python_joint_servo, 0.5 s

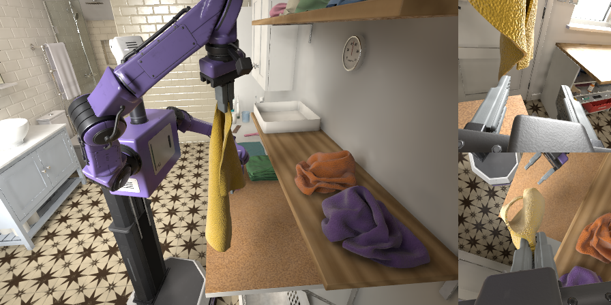R joints 154 31 57 57 43 -163 -36, 450 -231 1476, -5 27 -96, 64 75 17, 7. L joints 53 41 111 113 119 40 102, 396 -85 1110, -14 -98 -14, -99 14 0, 60. Torso joints 838. Base. Camera 573 -786 1647, -18 86 -47, 98 19 -3
right.servo_j([2.682, 0.534, 0.991, 0.997, 0.753, -2.839, -0.621])
right.gripper.move(0.007)
left.servo_j([0.926, 0.709, 1.931, 1.978, 2.078, 0.706, 1.786])
left.gripper.move(0.060)
torso.move(0.838)
base.move(0.000, 0.000, 0.000)

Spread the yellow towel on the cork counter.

right.servo_j([2.682, 0.533, 0.991, 0.997, 0.755, -2.840, -0.621])
right.gripper.move(0.004)
